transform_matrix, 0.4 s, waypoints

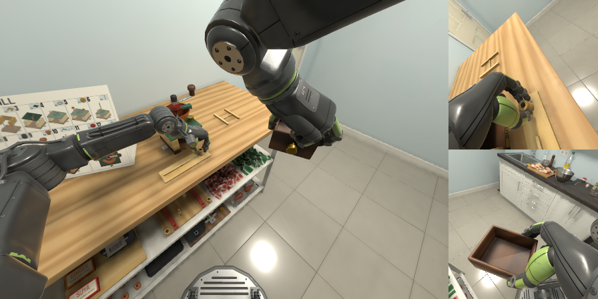R 359 -149 290, 38 -15 -91, -40 -92 -2, 84, tips 15 -2 124, 24 96 125, 6 97 125, -10 43 56, -22 42 51. L 550 98 32, 0 1 -100, -72 70 0, 16, tips 15 -30 125, 24 -61 126, 6 -62 126, -10 -40 66, -21 -39 59. Base. Head 0 46. Camera 103 1 498, 70 0 -72, 0 -100 0
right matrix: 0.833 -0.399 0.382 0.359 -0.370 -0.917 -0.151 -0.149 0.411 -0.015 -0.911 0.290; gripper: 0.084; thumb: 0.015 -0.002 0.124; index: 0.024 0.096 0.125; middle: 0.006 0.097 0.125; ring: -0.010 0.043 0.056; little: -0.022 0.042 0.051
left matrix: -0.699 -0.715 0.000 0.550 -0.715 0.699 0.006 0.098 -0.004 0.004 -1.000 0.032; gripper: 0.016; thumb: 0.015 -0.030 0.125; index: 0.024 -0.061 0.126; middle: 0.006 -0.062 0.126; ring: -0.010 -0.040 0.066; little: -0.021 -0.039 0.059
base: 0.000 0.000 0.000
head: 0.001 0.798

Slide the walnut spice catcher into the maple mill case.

right matrix: 0.835 -0.399 0.378 0.358 -0.369 -0.917 -0.152 -0.148 0.407 -0.012 -0.913 0.290; gripper: 0.069; thumb: 0.017 0.021 0.124; index: 0.023 0.083 0.126; middle: 0.006 0.086 0.125; ring: -0.011 0.043 0.056; little: -0.021 0.041 0.052
left matrix: -0.703 -0.711 -0.001 0.550 -0.711 0.703 0.006 0.098 -0.003 0.005 -1.000 0.033; gripper: 0.000; thumb: 0.016 -0.040 0.122; index: 0.023 -0.057 0.124; middle: 0.006 -0.058 0.123; ring: -0.010 -0.040 0.063; little: -0.021 -0.040 0.057
head: 0.015 0.796
